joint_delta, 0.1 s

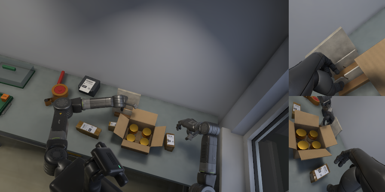R joints 92 32 -60 67 96 -84 -32, 598 -152 261, 0 0 -100, 39 92 0, 55, tips 15 12 125, 24 82 126, 6 82 126, -10 40 66, -21 39 59. L joints 81 45 -78 89 46 -77 69, 613 273 94, 0 0 -100, -93 -37 0, 10, tips 15 -29 125, 15 -64 125, 6 -44 74, -10 -40 66, -22 -40 60. Torso joints 244. Base. Camera -179 -203 1387, 58 25 -77, 57 -81 16

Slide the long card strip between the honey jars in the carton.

R502500500500500499501501t500500500i500500500m500500500r500500500l500500500 L508503482502503509510499t500500500i500500500m500500500r500500500l500500500 T499 B500500500
